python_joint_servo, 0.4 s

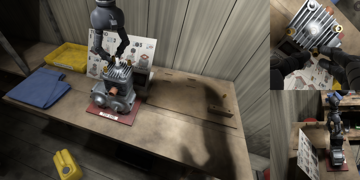R joints 134 2 -107 106 -61 38 77, 578 205 304, -1 0 -100, -51 86 1, 17, tips 0 -21 176, 15 19 178, -15 19 178. Torso joints 611. Base. Camera 133 15 606, 66 15 -74, 21 -98 0
arm.servo_j([2.339, 0.031, -1.869, 1.847, -1.071, 0.669, 1.336])
arm.gripper.move(0.017)
arm.move_thumb(0.000, -0.021, 0.176)
arm.move_index(0.015, 0.019, 0.178)
arm.move_middle(-0.015, 0.019, 0.178)
torso.move(0.611)
base.move(0.000, 0.000, 0.000)

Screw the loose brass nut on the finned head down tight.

arm.servo_j([2.419, 0.003, -1.953, 1.860, -0.932, 0.710, 0.561])
arm.gripper.move(0.003)
arm.move_thumb(0.000, -0.014, 0.176)
arm.move_index(0.015, 0.010, 0.178)
arm.move_middle(-0.015, 0.012, 0.178)
